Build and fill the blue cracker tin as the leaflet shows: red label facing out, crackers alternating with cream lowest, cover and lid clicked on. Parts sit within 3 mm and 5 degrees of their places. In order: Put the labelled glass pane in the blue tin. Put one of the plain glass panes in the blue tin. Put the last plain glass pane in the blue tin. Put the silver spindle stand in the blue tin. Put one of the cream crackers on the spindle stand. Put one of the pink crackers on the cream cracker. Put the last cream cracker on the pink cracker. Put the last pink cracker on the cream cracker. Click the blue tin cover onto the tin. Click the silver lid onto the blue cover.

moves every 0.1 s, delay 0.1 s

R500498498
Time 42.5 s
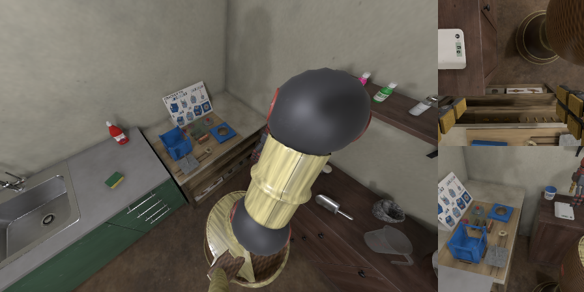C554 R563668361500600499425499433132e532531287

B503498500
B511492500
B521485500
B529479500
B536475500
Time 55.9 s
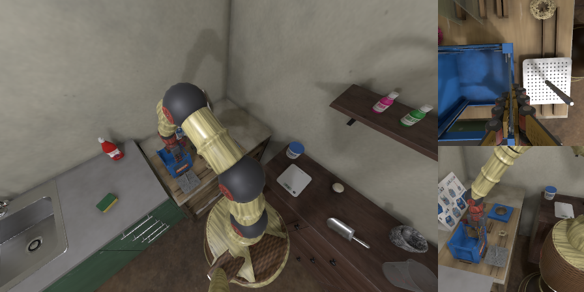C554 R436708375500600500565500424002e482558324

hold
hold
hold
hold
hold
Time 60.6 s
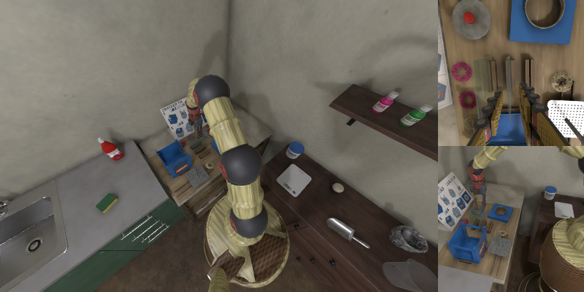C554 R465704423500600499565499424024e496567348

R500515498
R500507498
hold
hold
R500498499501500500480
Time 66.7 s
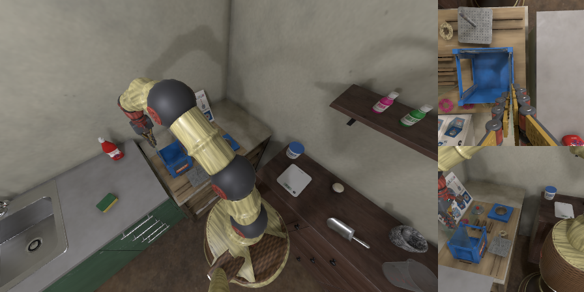C554 R407670380504600495424500435002e476553320

R502502500
R502503499
R502502499
hold
hold
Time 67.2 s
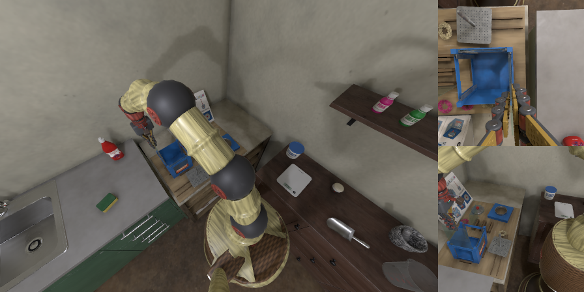C554 R407672379503600496424500435002e476553320

R502498500
hold
hold
R503497500
hold
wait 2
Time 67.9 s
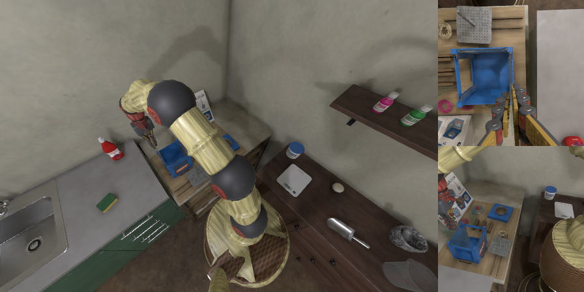C554 R407672379503600496424500435002e476553320

R504509497502500501500
R505521494503500502500
R505532494503500502500
R505538495503501502500
R504545497
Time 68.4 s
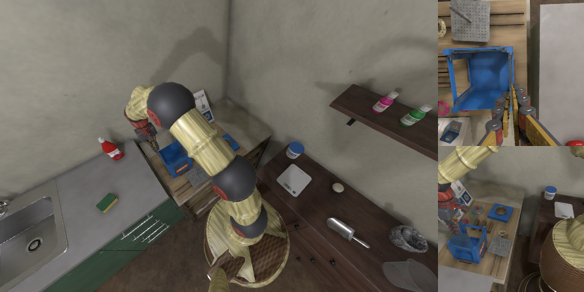C554 R409685377500600500424500436002e475556320

R502546499
R502542500
R502535500
R503525499
R503516499500500500510
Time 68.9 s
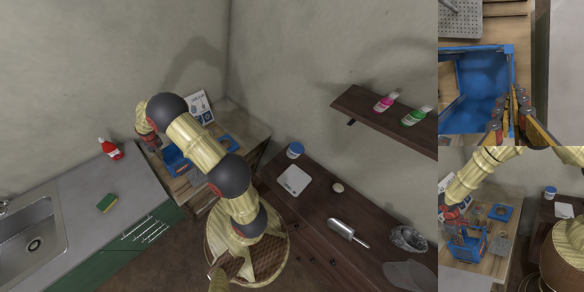C554 R409706377500600500424500436002e469565325

R503507499
hold
hold
hold
hold
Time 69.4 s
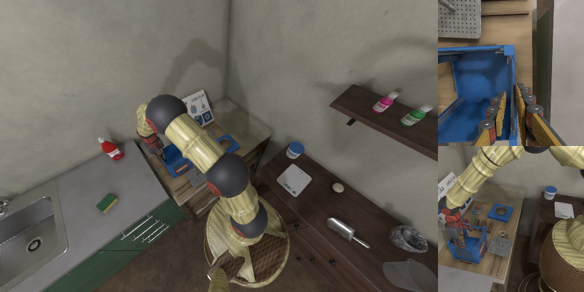C554 R409708377500600501424500436016e468566326

hold
hold
hold
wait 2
R502488500
R503477502500499500500
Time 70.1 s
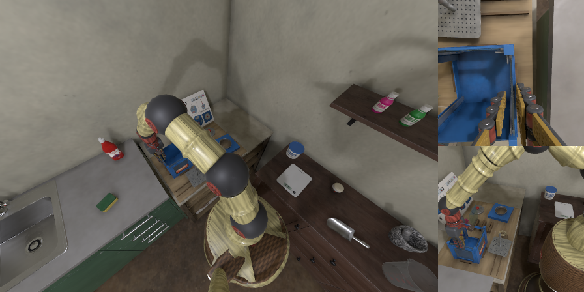C554 R409708377500600500424500436016e469566325

R508472508500494500500
R516477516500487500510
R525486528500479500500
R531494537500473500500
R534497540500470500500
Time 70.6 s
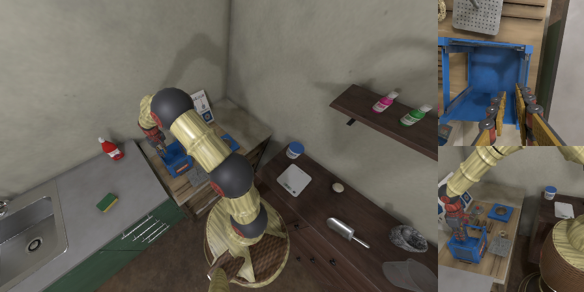C554 R417698386500600500441500419019e476562329

R534498540500469499500
R535497539501469499500
R535497539501469500500
R535496539501469500500
R535497540501469499500
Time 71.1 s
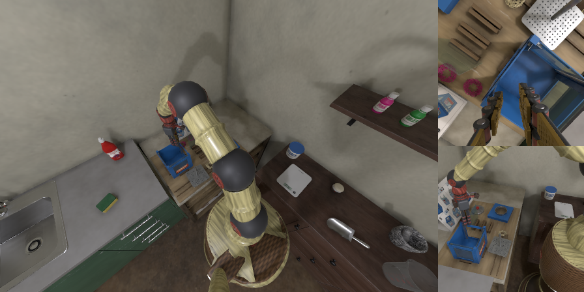C554 R434697407499600499494499400026e484564339

R534497540501469499500
R534498539501469499500
R534498538501469500500
R531497536502471500500
R524497527501478500500
